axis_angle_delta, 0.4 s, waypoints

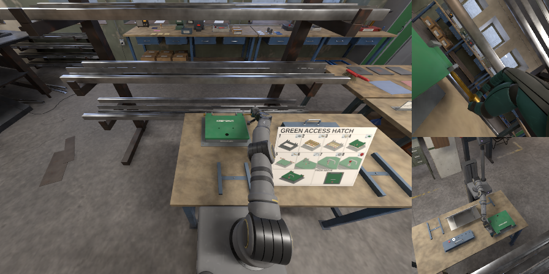R 780 -168 52, 50 -8 -86, 86 6 50, 4, tips 14 28 104, 13 52 105, 6 38 53. Base. Head 0 49. Camera 19 158 678, 66 0 -75, 0 -100 0

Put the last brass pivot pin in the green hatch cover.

position: 0.0 0.4 0.0; rotation: 0.90 -0.22 -0.36 0.1; gripper: 0.0; thumb: 0.2 1.1 -0.3; index: 0.2 -1.0 -0.3; middle: 0.0 -0.1 0.1
base: 0.0 0.0 0.0
head: -0.1 -0.1
